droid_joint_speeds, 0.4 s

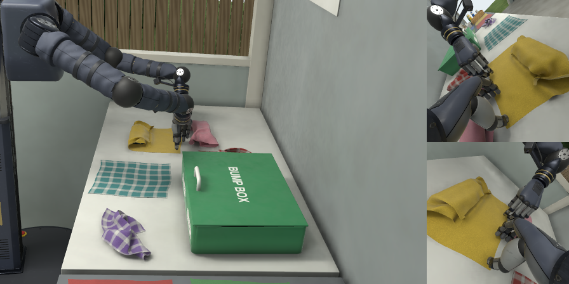R joints 65 35 -91 77 103 -43 -53, 547 -99 25, 0 0 -100, 16 99 0, 52, tips 15 13 124, 21 80 126, 4 81 125, -13 81 122, -27 83 109. L joints 50 15 -51 56 80 -76 -75, 573 56 25, 0 0 -100, 15 99 0, 52, tips 15 -14 124, 21 -80 125, 4 -81 125, -13 -81 121, -28 -83 109. Torso joints 748. Base. Camera 187 -1924 832, 25 89 -39, 97 -23 8

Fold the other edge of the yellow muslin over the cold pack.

[-0.04, -0.02, 0.01, -0.05, 0.00, 0.01, -0.04, 0.46, 0.000, 0.000, 0.000, 0.000, 0.000, 0.000, 0.000, 0.000, 0.000, 0.000, 0.000, 0.000, 0.000, 0.000, 0.000, -0.01, -0.03, 0.00, -0.07, 0.00, 0.03, -0.06, 0.46, 0.000, 0.000, 0.000, 0.000, 0.000, 0.000, 0.000, 0.000, 0.000, 0.000, 0.000, 0.000, 0.000, 0.000, 0.000, 0.000, 0.000, 0.000, 0.000]
